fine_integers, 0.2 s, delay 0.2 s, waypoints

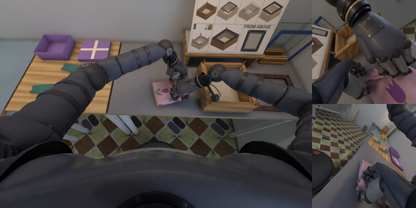R 409 -126 816, -1 10 -100, -4 99 10, 37, tips 15 21 124, 21 72 125, 4 72 125, -13 72 121, -27 75 109. L 523 -114 816, -1 14 -99, -4 99 14, 36, tips 15 -21 124, 21 -72 125, 4 -72 125, -13 -72 121, -27 -75 109. Base. Head 0 66. Camera 110 0 1409, 41 0 -91, 0 -100 0
40920,-12642,81611,610,-31342,-1501,3652,1522,2084,12423,2078,7240,12507,390,7232,12537,-1270,7244,12128,-2732,7472,10890,52347,-11432,81631,676,-31247,-2271,3623,1548,-2116,12443,2098,-7240,12549,390,-7238,12515,-1266,-7242,12125,-2738,-7464,10912,0,0,0,-12,11510

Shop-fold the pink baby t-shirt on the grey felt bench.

40997,-14037,81559,624,-31426,170,3737,1510,2046,12405,2081,7234,12509,393,7258,12559,-1346,7219,12219,-2712,7464,10891,52352,-12790,81427,662,-31400,-420,3622,1546,-2128,12444,2084,-7325,12539,391,-7315,12525,-1263,-7247,12121,-2729,-7471,10909,-20,2,0,7,11504
